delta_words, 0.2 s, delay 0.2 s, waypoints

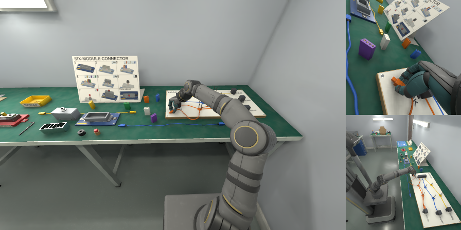R -1 443 538, -10 99 -11, -59 3 81, 11, tips 13 28 104, 17 51 105, 3 51 105. Base. Camera 474, 0 66 75, 100 0 0

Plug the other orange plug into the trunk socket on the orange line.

R right 3 up 8 away 1 cw 9 tipleft 5 close 11t502520492i500488495m500493497 B500500500
